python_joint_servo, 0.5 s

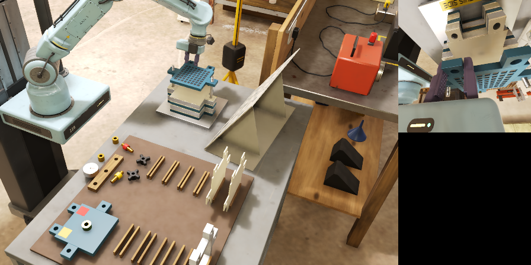R joints -35 39 5 83 -37 78 115, 517 318 162, 1 -22 -97, 100 -1 1, 27. Torso joints 541. Base. Camera 1027 -869 962, -28 69 -66, 91 40 4
arm.servo_j([-0.613, 0.689, 0.092, 1.453, -0.644, 1.362, 2.012])
arm.gripper.move(0.027)
torso.move(0.541)
base.move(0.000, 0.000, 0.000)

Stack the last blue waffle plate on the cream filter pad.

arm.servo_j([-0.581, 0.751, 0.135, 1.519, -0.630, 1.196, 2.121])
arm.gripper.move(0.000)
